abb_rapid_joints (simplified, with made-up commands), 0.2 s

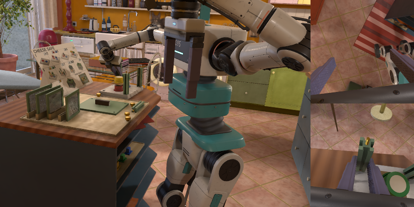R joints 76 96 -93 95 -124 104 131, 210 -712 950, -45 -54 -71, -76 65 0, 24. L joints 150 76 -113 115 -61 116 -137, 310 370 1170, 0 0 -100, 0 -100 0, 128. Torso joints 391. Base. Camera 618 1008 1356, -34 -88 -32, -94 34 5
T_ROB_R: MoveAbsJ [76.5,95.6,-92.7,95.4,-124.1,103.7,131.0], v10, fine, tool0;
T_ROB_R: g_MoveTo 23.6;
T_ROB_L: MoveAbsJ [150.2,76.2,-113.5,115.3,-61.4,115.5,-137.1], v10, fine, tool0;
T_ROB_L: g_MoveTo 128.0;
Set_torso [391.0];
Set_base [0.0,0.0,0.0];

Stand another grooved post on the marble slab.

T_ROB_R: MoveAbsJ [75.7,95.0,-93.5,94.4,-123.3,101.9,131.5], v50, fine, tool0;
T_ROB_R: g_MoveTo 14.6;
T_ROB_L: MoveAbsJ [150.2,76.1,-113.5,115.3,-61.3,115.5,-137.1], v10, fine, tool0;
